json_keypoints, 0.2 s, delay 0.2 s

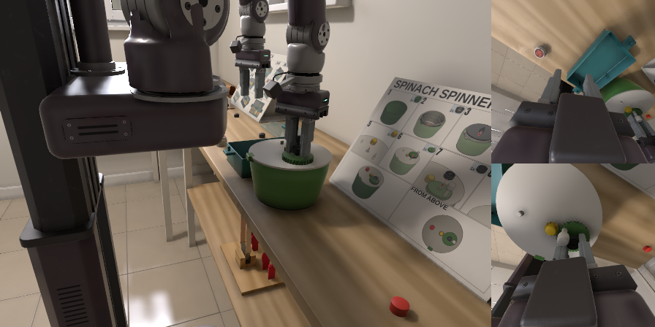R 312 -66 136, 0 0 -100, 56 -83 0, 23. L 322 266 191, 0 0 -100, 50 -87 0, 45. Base. Camera 9 -627 364, 29 87 -39, 95 -31 2
{"right": {"points": [311.9, -65.5, 255.8, 300.3, -47.8, 135.7, 324.7, -83.6, 135.9]}, "left": {"points": [321.4, 266.5, 311.2, 338.0, 237.9, 191.4, 305.8, 294.4, 191.0]}, "base": [0.0, 0.0, 0.000]}

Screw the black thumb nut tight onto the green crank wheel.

{"right": {"points": [311.3, -66.0, 255.2, 315.6, -56.4, 135.3, 309.5, -75.5, 135.2]}, "left": {"points": [321.5, 266.3, 311.2, 338.2, 237.9, 191.3, 305.9, 294.4, 191.1]}, "base": [0.2, -0.1, 0.000]}
